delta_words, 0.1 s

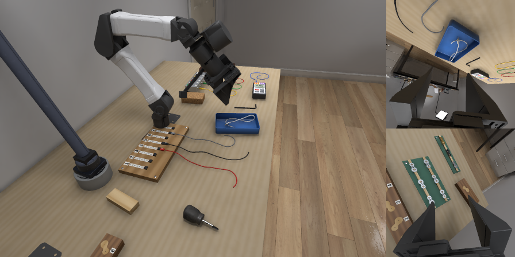R -188 401 -8, 67 73 17, 68 -49 -55, 75. L 79 373 665, 59 80 9, -19 4 98, 75. Camera 512, -3 60 80, 100 6 0

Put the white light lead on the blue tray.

L left 8 down 3 away 2 tipleft 2
